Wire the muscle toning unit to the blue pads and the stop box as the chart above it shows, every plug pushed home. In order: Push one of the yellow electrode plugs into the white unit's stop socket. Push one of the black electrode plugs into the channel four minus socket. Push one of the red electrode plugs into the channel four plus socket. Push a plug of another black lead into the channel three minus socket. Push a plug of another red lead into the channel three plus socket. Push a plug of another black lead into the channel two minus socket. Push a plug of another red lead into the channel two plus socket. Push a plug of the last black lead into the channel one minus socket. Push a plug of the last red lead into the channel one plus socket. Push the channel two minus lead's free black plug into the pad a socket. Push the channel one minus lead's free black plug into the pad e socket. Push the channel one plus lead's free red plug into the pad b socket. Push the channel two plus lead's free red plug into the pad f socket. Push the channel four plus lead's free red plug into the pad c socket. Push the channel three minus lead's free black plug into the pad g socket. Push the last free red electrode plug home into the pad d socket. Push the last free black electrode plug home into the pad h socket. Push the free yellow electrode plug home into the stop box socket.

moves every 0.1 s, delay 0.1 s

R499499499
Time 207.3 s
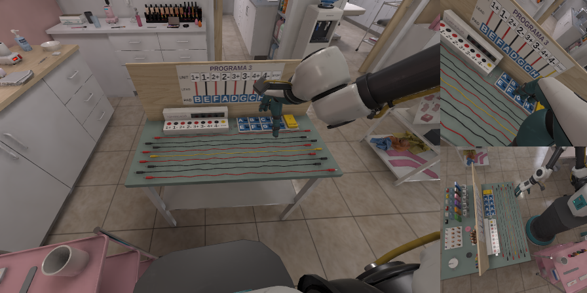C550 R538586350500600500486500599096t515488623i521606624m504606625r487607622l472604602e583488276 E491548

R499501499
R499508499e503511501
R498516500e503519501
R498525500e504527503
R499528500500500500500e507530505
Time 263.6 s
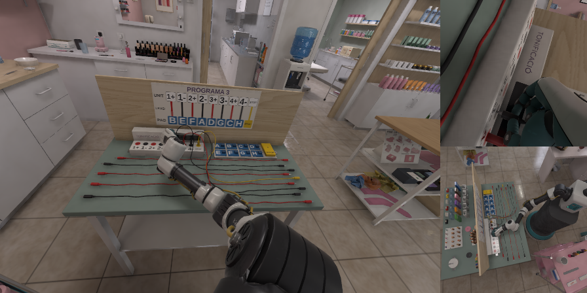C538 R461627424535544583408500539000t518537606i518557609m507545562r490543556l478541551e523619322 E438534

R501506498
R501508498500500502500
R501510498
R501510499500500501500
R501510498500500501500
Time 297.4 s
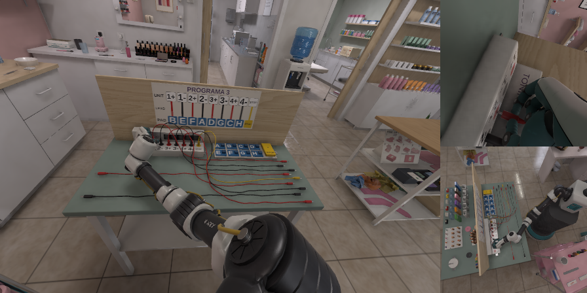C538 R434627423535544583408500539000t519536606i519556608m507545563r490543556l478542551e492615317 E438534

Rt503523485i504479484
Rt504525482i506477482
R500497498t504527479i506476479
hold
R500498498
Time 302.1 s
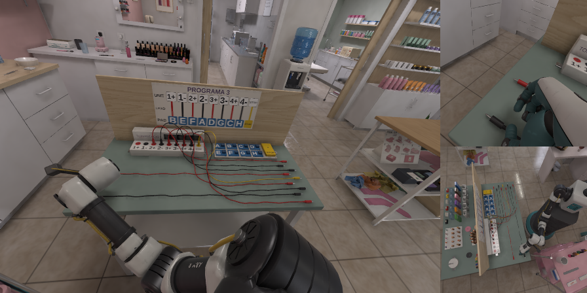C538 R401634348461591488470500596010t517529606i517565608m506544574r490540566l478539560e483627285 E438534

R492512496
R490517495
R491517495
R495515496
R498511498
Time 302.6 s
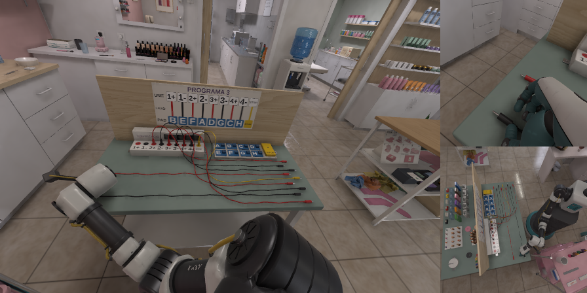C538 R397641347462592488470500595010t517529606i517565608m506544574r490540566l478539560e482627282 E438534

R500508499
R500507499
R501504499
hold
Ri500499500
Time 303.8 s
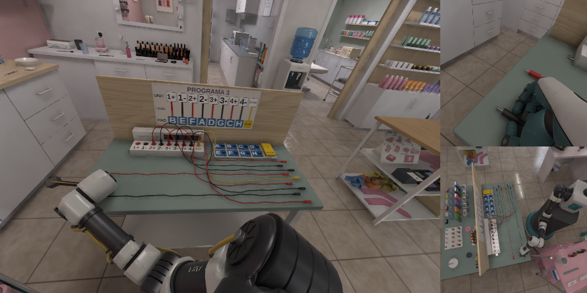C538 R397645347461591488470500596003t518533606i519560608m506544574r490540566l478539560e483627282 E438534

Rt499498500i499500500
Rt500509495i502490494m500500499r500500499l501501499
Rt502520487i504481486m500500497r500500497l501500497
Rt504527481i506476480l501500497
Rt504525483i506477482m500500497r500500497l501500497
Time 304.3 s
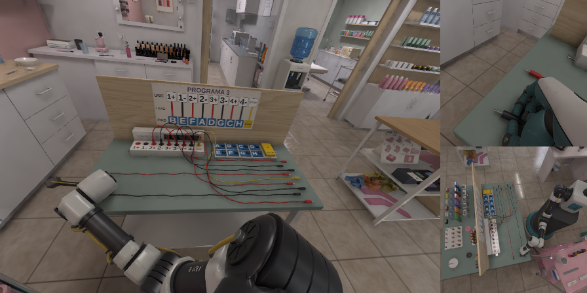C538 R397645347461591488470500596000t518536604i519556606m506544572r490540564l479539558e483627282 E438534

R501494498t504526482i506475481m500500497r500500497l501500497
R501484499m500500497
R500471505504497496500t503524484i506476482m500500497r500500497l500500498
R499464515511493489500t502520487i505478485m500500497l500500498
R498462524516490483500t502516490i504481488m500500497r500501497l500500498
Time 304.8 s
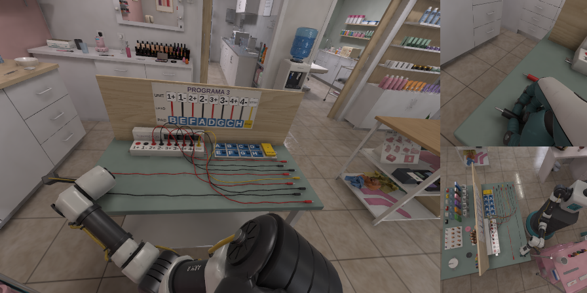C538 R397638348465593490468498595000t518537605i519556607m506544568r490540560l479539554e479624284 E438534

R498464528518489480500t502513493i503485491m500500497r500501497l500501498
R500466530519488479500t502511494i503487492m500500497l500501498
R502469531520487479500t502513493i503485491r500501498
R506474535520488479500t502516490i504483488m500501498l500501499
R512479541520488479500t503519488i505481486r500502499
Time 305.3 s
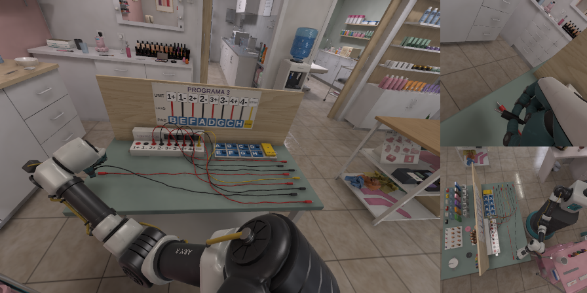C538 R399622365499598518446485583000t518536605i519556607m507544563r490541556l479540551e469613294 E438534

R518485545519488480500t503522486i505479484l500501500
R523490549519487480500t504524483i506477481r499502500l500501500
R525493551519487480500t504526481i506475479
R526493552520488479500
R526493551520488480500
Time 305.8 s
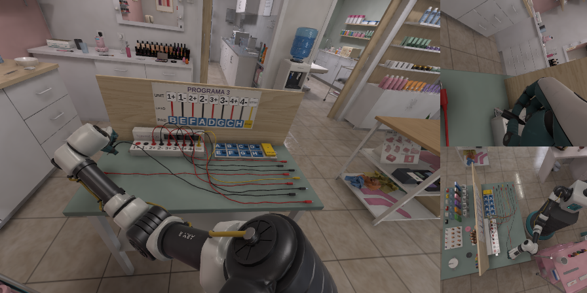C538 R410616391525582551424484563000t518536605i519556607m506545562r490543556l478542551e473610306 E438534

R527494552520488479500
R526501550518488480500
R523514546516489482500
R518523536513491487500
R512523524509494491500
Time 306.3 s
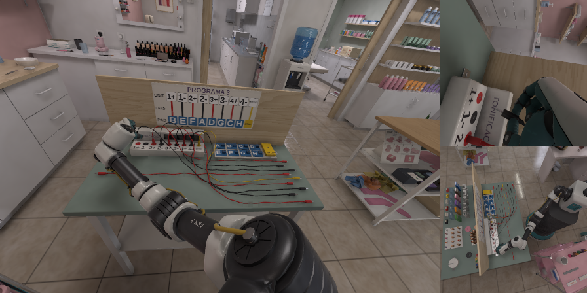C538 R423618417536551578410497543000t518537605i519556607m506545562r490543556l478542551e482609316 E438534

R506514512505497496500t504524483i506476480
R503505503t503521486i505478483m500501499r500500499l500501499
R501500499501499500500t502517489i504482487m500501498r500501498
Rt502513493i503485491
Rt502511494i503487492
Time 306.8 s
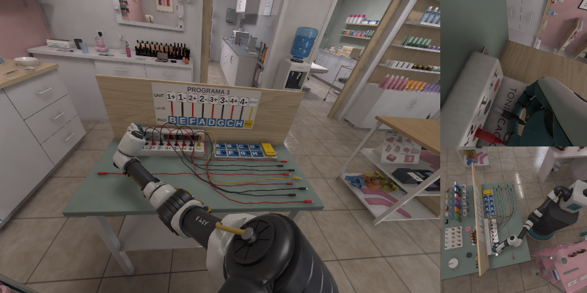C538 R425623423535544583408500539000t518536605i519556607m506546561r490544555l478543550e484610317 E438534

Rm500500501r500500501
hold
hold
R501501500t501512494m500499501l501499501
R502504501
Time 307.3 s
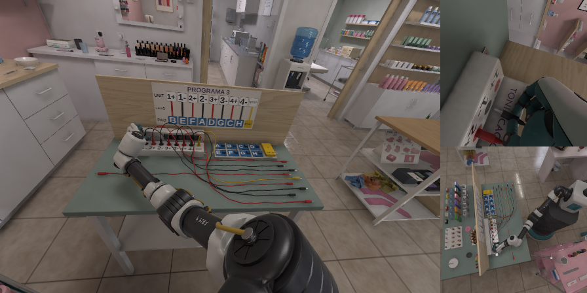C538 R425623423535544583408500539000t518535605i519556607m506546561r490544555l478543550e484610317 E438534

R502505501
R501503500
R501502498
hold
R500501497
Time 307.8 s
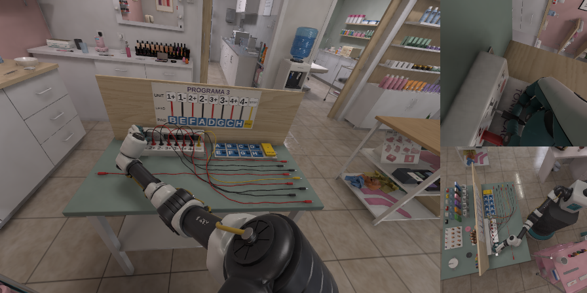C538 R425626423535544583408500539000t518535605i519556607m507545562r490544556l478542550e484610317 E438534

R500502496t502515492i503485490r500499500
R499502494t503518490i504482487
R499503494t504521487i505480484
R499503495t504523485i505477482
Rt504526482i506476479
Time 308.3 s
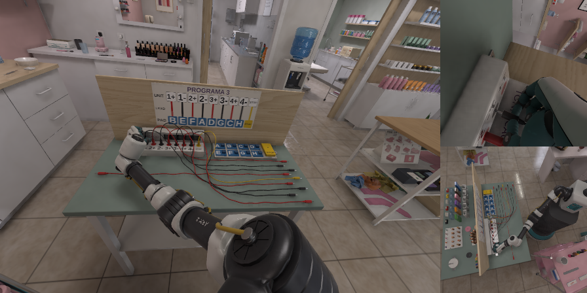C538 R425627422535544583408500539000t518536605i519556608m506545562r490543556l478542550e484611316 E438534

Rt505527481i507475478
hold
hold
R500502497
R501505497500500501500
R501507497500500502500
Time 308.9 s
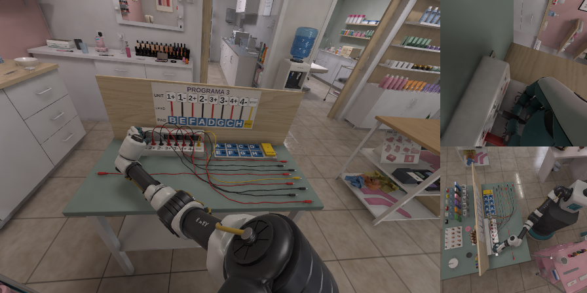C538 R425627422535544583408500539000t518537606i519556608m506545562r490543556l478542550e484611316 E438534

R501507497501500502500
R501508497
R501510497500500501500
R501511497
R501513497499500501500
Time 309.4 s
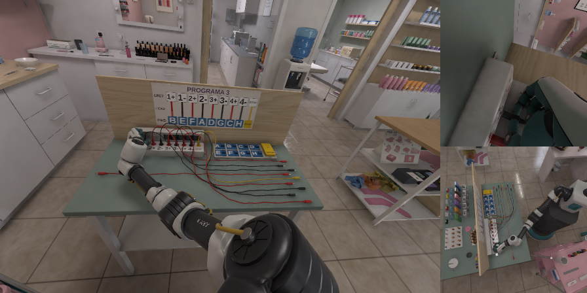C538 R424629422533543584408496538000t517537606i519556608m506545562r490543556l478542550e485612316 E438534

R502512498500500501500
R502514498500500501500
Rt506526480
hold
hold
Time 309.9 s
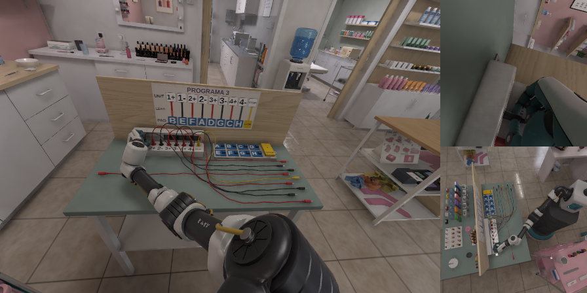C537 R424630423532543585408493538000t515537605i518557608m506545562r490543556l478542550e485612317 E438534

hold
hold
R501508499498501498500t504514492i504484491
R501504498497501496500t501500500i500499500
R500499496497500495500t500498500i500502500
R498493493498500496500t500496501i499504500
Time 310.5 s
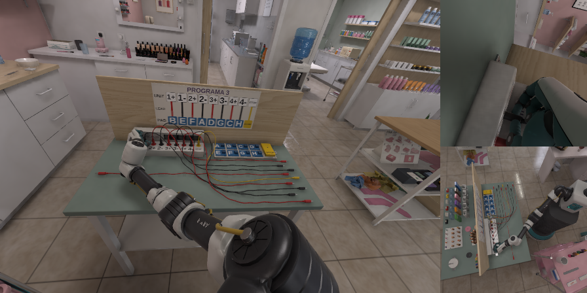C538 R424631422534544583408497539000t514536605i518558608m506545562r490543556l478542550e485612316 E438534

R495483485498501500500t501493500i499507499m500499503r500499502l500499501
R492476476497503504500t502493501m500498507r500500504l501498505
R490467472492507510500t503497501m500499509r500499503l500499504
R488461472487512516500i500501500r500498506l501498504
R487468475485514521500m500501505l500499504
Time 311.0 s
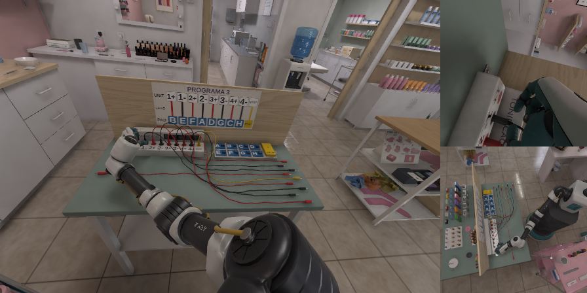C538 R421621412535554577411494545010t517529606i517565608m507543570r490542560l478540555e480611312 E438534

R488484476484514521500r500501503l501499504
R489498479484514521500r500500502
R488503480484515521500r500500502
R488507480484515521500l500500501
R488507479483514522500r500499501
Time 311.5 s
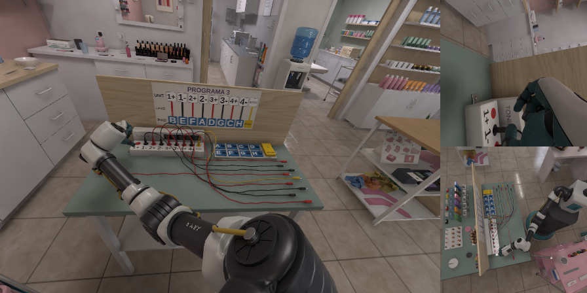C538 R414618400525583549431480569010t517529606i518565608m507544574r490541565l479539559e474608310 E438534

R490507480484514522500
R490508480484514522500m500500501
R490509480484514521500
R490509480483514521500
R490508480484514521500
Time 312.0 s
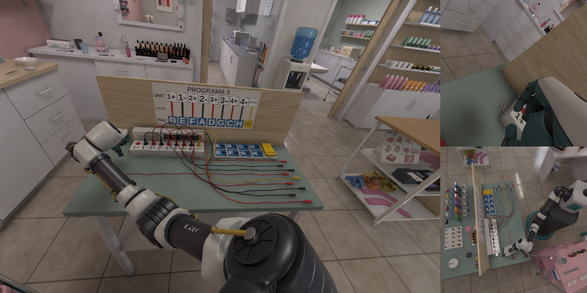C538 R407624390498598520459481589010t517529606i518565608m507544574r490540566l479539560e475610308 E438534

R490509479484514521500
R490513478484513520500
R489516477486512519500
R490516479489510515500
R493513484492507510500
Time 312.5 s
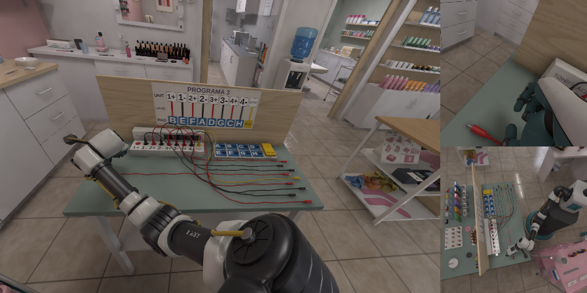C538 R400631378466594498485496599010t517529606i518565608m507544574r490540566l479539560e478616303 E438534

R496507491496503505500
hold
hold
hold
R496504498
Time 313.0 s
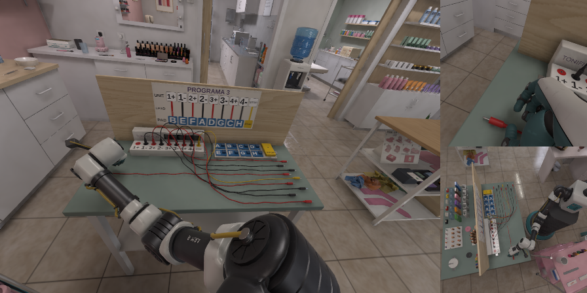C538 R399634375460591495489501599010t517529606i518565608m507544574r490540566l479539560e478617302 E438534

R492511498
R489516497
R490517498
R494514498
R498510498
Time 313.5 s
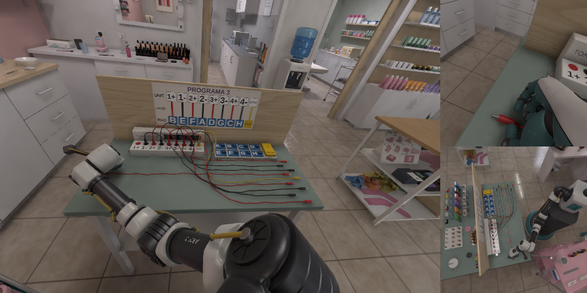C538 R394642375460592495489501599010t517529606i518565608m507544574r490540566l479539560e476616301 E438534

R500508498
R501507498
R501504499
hold
Ri500499500
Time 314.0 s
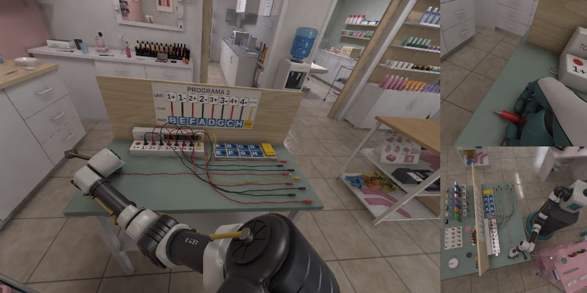C538 R394645375460591495489500599010t518529606i518565608m507544574r490540566l479539560e476617301 E438534

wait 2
Rt500505500i500495500
hold
Ri501495500
Ri500496500
Ri500496501
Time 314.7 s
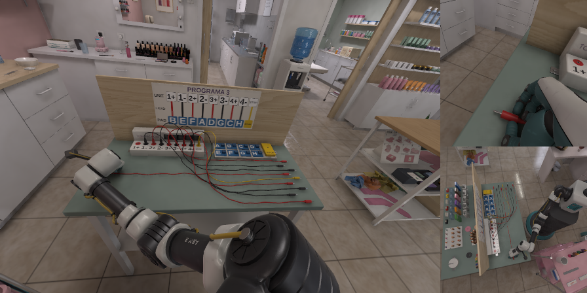C538 R394645375460591495489500599003t518533606i518560607m507544574r490540566l479539560e476616301 E438534

Rt499498501i500496501
Rt500503498i501496498m500500499
Rt502516491i503486490m500500497r500501498l500501498
Rt503526482i505479482r500500497l501500497
Rt503527482i505477482m500500497r500500497l501501497
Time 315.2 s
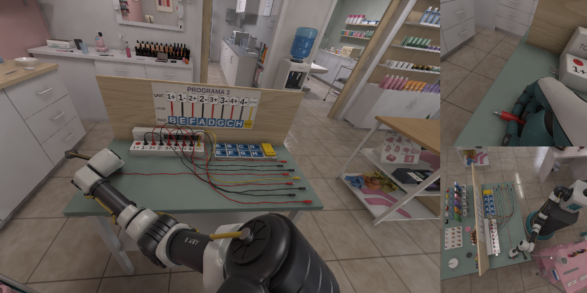C538 R394645375460591495489500599000t518535605i519556606m507544572r490540565l478539558e477616300 E438534

R500494499t504528481i506475481m500500497r500500497l501501497
R501482499501499499500m500500497r500500497
R500469503504497495500t504525482i506476481m500500497r500500497l500500498
R500463508510492488500t503521486i505478485m500500497r500500497l500500498
R498462512514488482500t502517489i504481488m500500497l500500498
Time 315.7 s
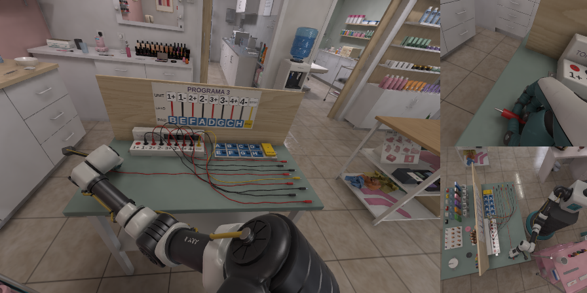C538 R394637376464593497486497599000t518537605i519557607m507544568r490540560l479540554e474613302 E438534

R498465514517486478500t502513492i503485491m500500497r500501497l500501498
R499467516517485477500t502511493i503487492m500500497l500501498
R502471517517485477500t502513492i503485491m500500497l500501498
R505474519517485478500i503486491m500501498r499501499
R508480521518485478500t502515491i504484490l500501499
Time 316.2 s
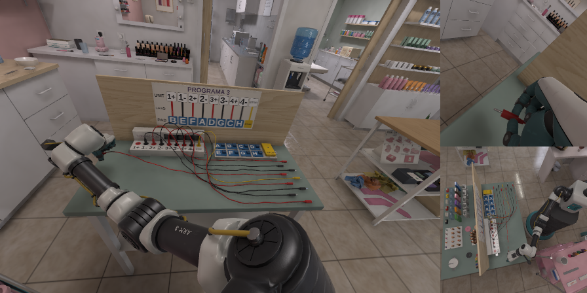C538 R396622385500598520457481589000t518536605i519556607m507544563r490541557l478541551e465602305 E438534

R512485524518485478500t502518489i504482488r500502499
R516489526518485478500t503521486i505480485
R518492527517486478500t503523484i505478483
R519494528517486478500t503526481i506476480
R519494528517485478500t504527480i507475479
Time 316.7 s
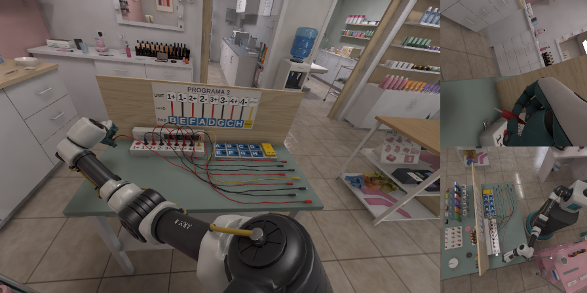C538 R403616400526582551429480568000t518537605i519556607m507545562r490543556l478542550e467600309 E438534

R520494528517485478500i506475479
R520501530517486478500
R520514532516487480500
R517522529513489484500t503523483i506476481
R513521522509492489500t504526480i507474478
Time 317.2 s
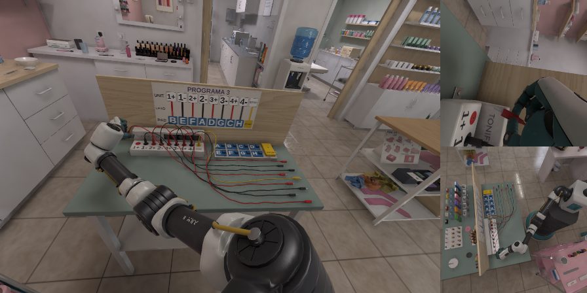C538 R414618417536551578410495544000t518537605i519556607m507545562r490543556l478542550e475604315 E438534

R507515512505495494500t503523484i506477482
R503506504t502519488i504480486m500501498r499501498l500501499
Rt502515491i504483489
Rt501511494i503487492
Rm500500501r500500501l500499500
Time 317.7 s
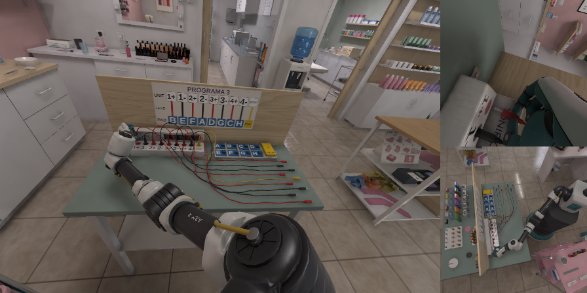C538 R416623422535544583408500538000t519536606i519556607m507546561r490544554l478543549e476604316 E438534

hold
hold
R501501500
R502504500l501500501
R502505500
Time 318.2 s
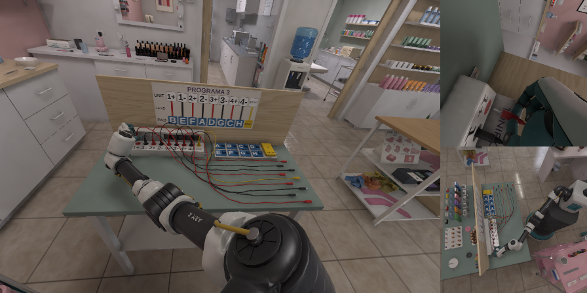C538 R416624422535544583408500539000t518536606i519556607m507546562r490544555l477542550e476603317 E438534

R501503499
R501500498
R501500497
R501501497
R500501497
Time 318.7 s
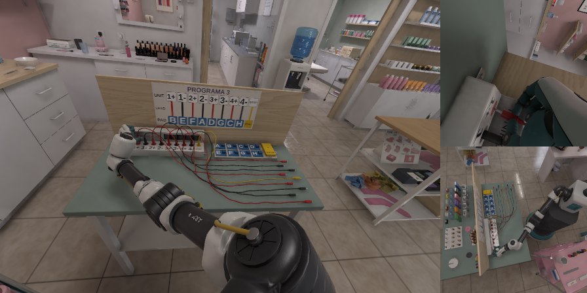C538 R416626422535544583408500539000t518536606i519556607m507546562r490544556l478542550e476604316 E438534

R500500495
R499500494t501514493i503486491m500499501
Rt502517490i504483488
Rt503520488i505481486
Rt503522485i505479483
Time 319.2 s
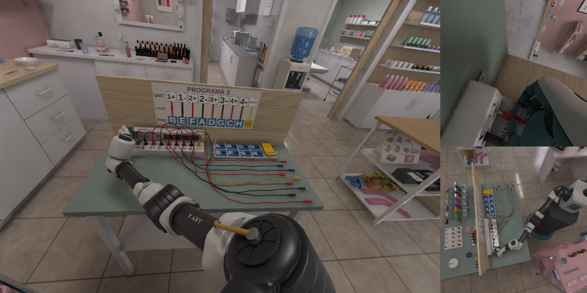C538 R415626421535544583408500539000t518536606i519556607m507545563r490544556l478542550e476604316 E438534

Rt504525483i506477481
Rt505527480i507475478
hold
R501501497500500501500
R501504497t504526480
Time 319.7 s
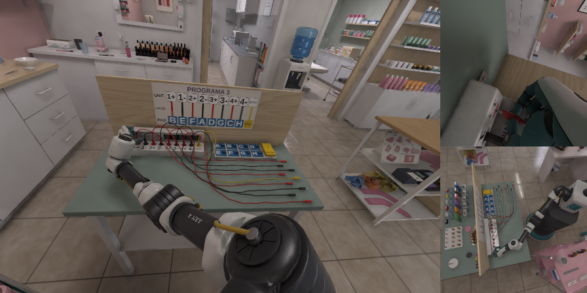C538 R416626421535544583408500539000t518537605i519556608m507545563r490544556l478542550e476605316 E438534

R501507497500500501500
R500509497500500501500
R501510497500500501500
R501509497500500502500
R501511497
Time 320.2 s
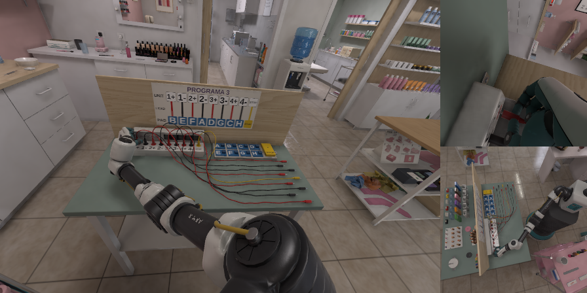C538 R415628422534543584408497539000t517537605i519557608m507545563r490544556l478542550e477605316 E438534

R501514497500500501500
R502515496500500501500
R502516496
R502515497499500500500
hold
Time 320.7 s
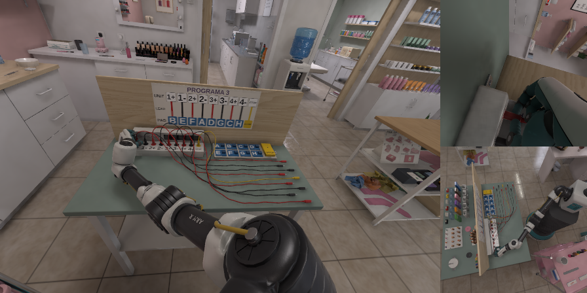C538 R415630422532543584408494539000t514538605i518557608m507545563r490544556l478542550e477606317 E438534

hold
R502507498498500497500t506521486i505478484
R501503498498500496500t502509495i502490495
R499498495498500495500t500499500i500501500
R498493491498501496500t500497500i500503500
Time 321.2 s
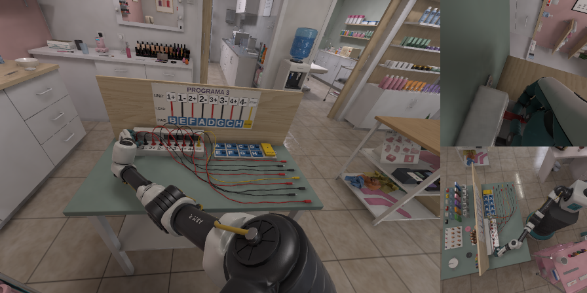C538 R415630421533544584408496539000t514537605i518557608m507545563r490544556l478542550e477605316 E438534

R495484484497501499500t500495501i499504499
R492472477496502502500t501493502i499507500m500499505r500500503l500499501
R491456474493505505500t502495501i499505500m500499506r500498505l501498505
R492444474490508507500t503498500m500500506r500497507l501497505
R500440476485510510500m500500506r500499504l501499505
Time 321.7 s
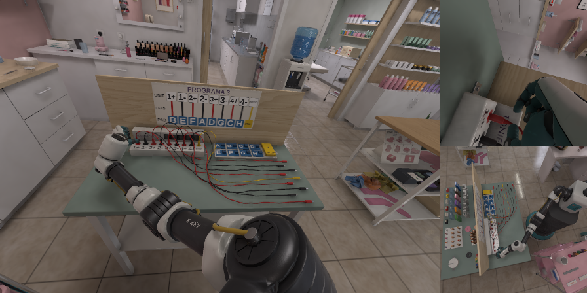C538 R412618412536552578410498543010t516529606i518565608m507544568r490542559l478540553e472605311 E438534

R512448476481512512500t501500500m500500505r500500502l500500503
R527460480479514514500r500500502l500500504
R538472483478515514500m499500502r500500502l500500502
R543480486478514514500
R542484488480513513500m500500501r500499501l501500501
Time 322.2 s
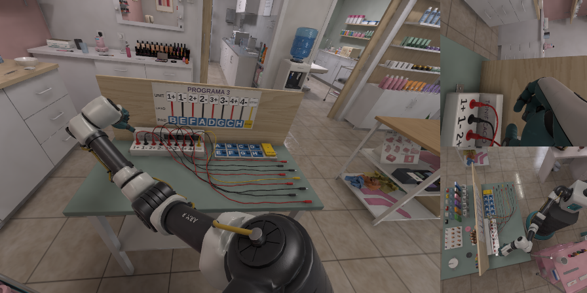C538 R422599401534581548422496563010t517529606i517565608m506544574r490541564l478539559e474600317 E438534

R533488491485511510500r500499501
R522492493489508506500
R511495496494504503500r500499501
hold
hold
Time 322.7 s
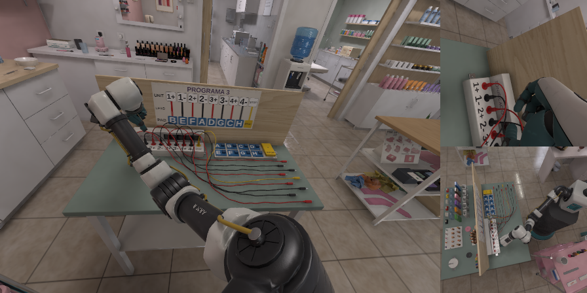C538 R434595396527593526431500573010t517529606i517565608m506544574r490540566l479539560e480600323 E438534

R501499499
hold
B500500498
B500498490
B499496478
B498495467
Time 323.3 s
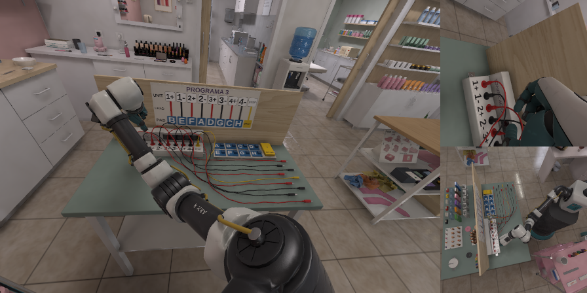C538 R434595396528593526431500573010t517529606i517565608m506544574r490540566l479539560e482600324 E438534

B497493457
B497491448
B497490439
B496490432
B495489427
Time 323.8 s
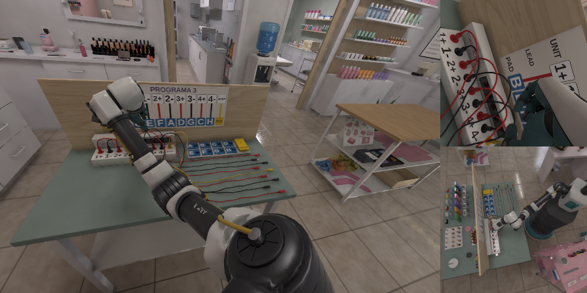C538 R434595396528593526431500573010t517529606i517565608m506544574r490540566l479539560e483600324 E438534

B495488424
B496487423
B496488422
B496488423
B496488427
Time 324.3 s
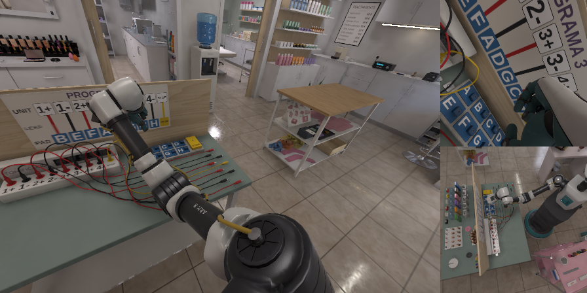C538 R434596396527593526431500573010t517529606i517565608m506544574r490540566l479539560e483600324 E438534

B496489433
B496491440
B497492448
B498493457
B498495467
